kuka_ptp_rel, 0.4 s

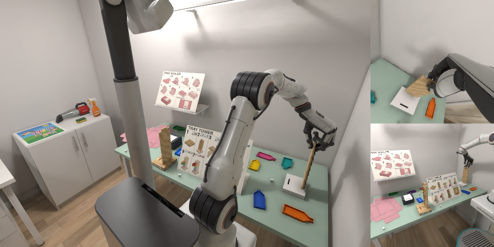R joints 4 22 86 -63 83 69, 666 -172 1082, 0 0 -100, 11 -99 0, 0, tips 21 56 176, 34 77 178, 9 78 177, -14 57 90, -30 57 81. Torso joints 527. Base. Camera -261 -202 1561, 66 62 -42, 66 -75 -5

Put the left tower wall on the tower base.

PTP_REL {A1 -1.52, A2 -2.60, A3 -2.12, A4 -0.85, A5 4.11, A6 -4.43}
GRIP(0.0)
SET_ring({ring_x 0.1, ring_y 0.5, ring_z -4.1})
SET_little({little_x 0.0, little_y 1.1, little_z -3.0})
